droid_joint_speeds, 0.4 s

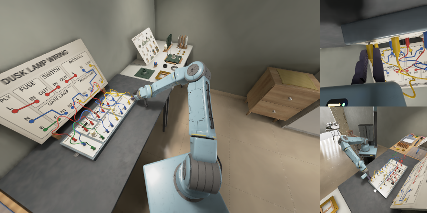R joints 24 63 51 102 -16 -5 -44, 661 211 56, 45 66 -60, -83 56 0, 12. Torso joints 493. Base. Camera 14 164 677, 63 -17 -76, -26 -97 0

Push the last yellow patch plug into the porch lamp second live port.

[-0.01, 0.06, -0.02, -0.02, -0.01, -0.03, -0.01, 1.00, 0.000, 0.000, 0.000, 0.000]
